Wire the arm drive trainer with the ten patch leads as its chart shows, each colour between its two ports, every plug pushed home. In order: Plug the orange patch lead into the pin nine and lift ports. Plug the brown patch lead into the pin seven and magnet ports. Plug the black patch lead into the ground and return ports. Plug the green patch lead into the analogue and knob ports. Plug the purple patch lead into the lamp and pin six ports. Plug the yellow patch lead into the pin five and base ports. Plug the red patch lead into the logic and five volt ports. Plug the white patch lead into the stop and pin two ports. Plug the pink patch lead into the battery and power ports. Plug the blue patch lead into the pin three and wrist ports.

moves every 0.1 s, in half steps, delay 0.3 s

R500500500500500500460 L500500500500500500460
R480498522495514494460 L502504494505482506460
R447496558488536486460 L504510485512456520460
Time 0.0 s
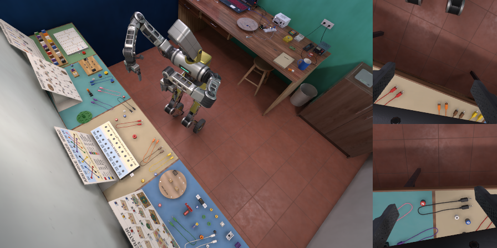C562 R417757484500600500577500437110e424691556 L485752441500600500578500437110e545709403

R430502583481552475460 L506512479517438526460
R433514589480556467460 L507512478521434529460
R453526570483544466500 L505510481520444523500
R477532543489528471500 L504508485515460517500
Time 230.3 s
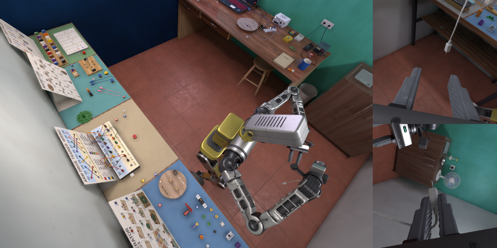C562 R679697306575534557493419558011e600730241 L692763325482553417402500522040e701731443

hold
hold
hold
hold
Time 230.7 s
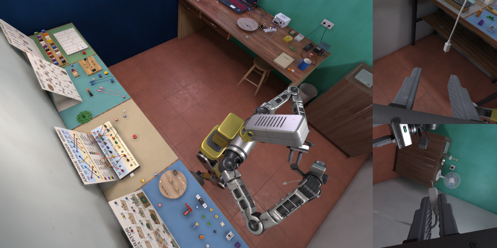C562 R679697306575534557493419558011e600730241 L692763325482553417402500522040e701731443

hold
hold
hold
L477474480522494506500
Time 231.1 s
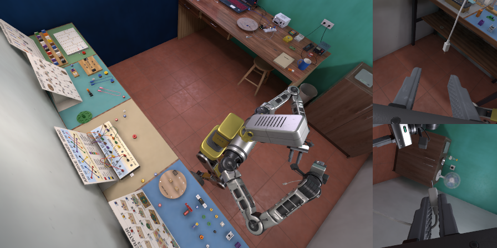C562 R679697306575534557493419558011e600730241 L692763325482553417402500522040e701731443

L455452462543488510500
L448462449549474505500
L454496447546462497500e511374365
L464540447532458493500e497392363
L473576450517460489500
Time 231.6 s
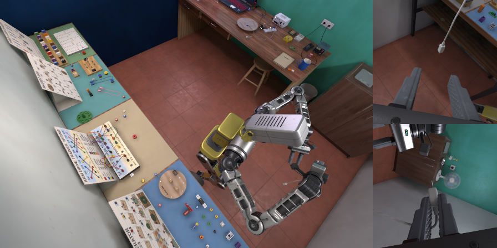C562 R679697306575534557494419558011e600730241 L686757320484568428401493515040e707716427

L477596454501464489500
L478594456494472489500
L487566447492482496500
L502534438494492499500
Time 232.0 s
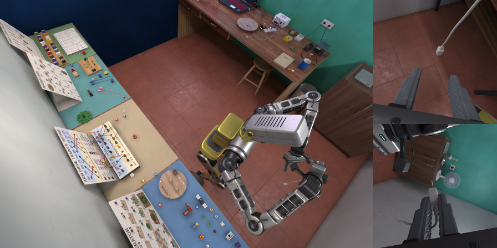C562 R679697306575534557494419558011e600730241 L679767309508581442401499485040e707700398

L510514444e493510452
L508508458500498500500
L506504478
hold
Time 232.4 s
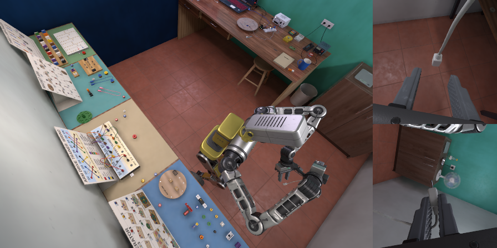C562 R679697306575534557494419558011e600730241 L678779297518578440403502474040e707705381

L500500500
hold
hold
hold
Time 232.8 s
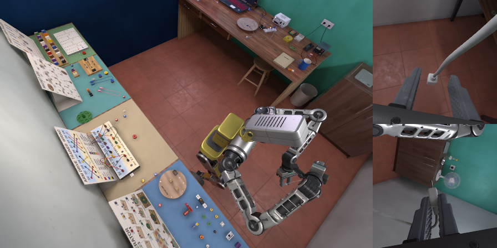C562 R679697306575534557493419558011e600730241 L679779293518579441404502473040e706705379

L500500500500500500460
hold
hold
hold
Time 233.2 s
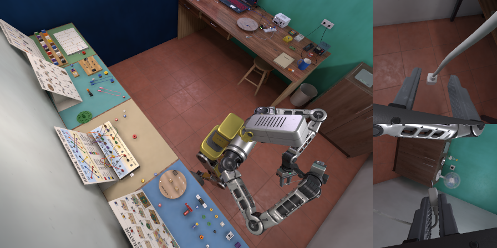C562 R679697306575534557493419558011e600730241 L678779293518579441404502473034e706705379

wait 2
B499500499
B494500497
B487500494
B480500491
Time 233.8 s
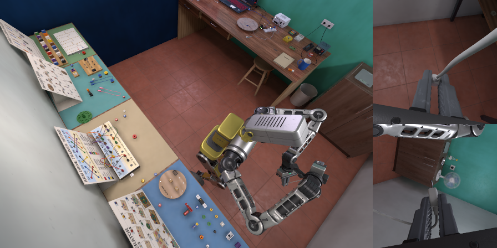C562 R679697306575534557494419558011e600731241 L678779293518579441404502473011e706705379

B472500488
B465501484
B459501481
B453501478
